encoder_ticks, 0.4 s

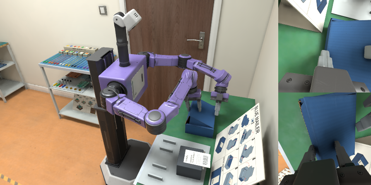R joints 85 23 103 104 -60 -124 30, 477 -16 893, 20 1 -98, 98 0 20, 53. L joints 85 24 98 69 -48 -85 -24, 603 12 866, -1 -54 -84, -100 0 1, 0. Torso joints 627. Base. Camera 568 -984 1641, -34 76 -55, 93 36 -7
3019,2312,3224,3226,1364,641,2393,53,3011,2320,3168,2835,1502,1077,1780,0,627,0,0,2048

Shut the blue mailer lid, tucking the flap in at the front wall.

3025,2304,3224,3192,1380,639,2378,50,3009,2317,3168,2830,1501,1078,1778,0,627,0,0,2048
